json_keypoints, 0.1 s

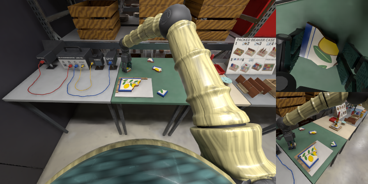R 937 -21 22, 0 0 -100, 79 -61 0, 69. Camera 128 -12 576, 66 -9 -74, -14 -99 0
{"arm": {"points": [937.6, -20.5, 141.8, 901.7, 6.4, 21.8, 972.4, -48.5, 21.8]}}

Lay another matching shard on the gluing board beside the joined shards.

{"arm": {"points": [937.7, -21.3, 147.5, 907.9, 1.1, 27.5, 966.4, -44.4, 27.4]}}
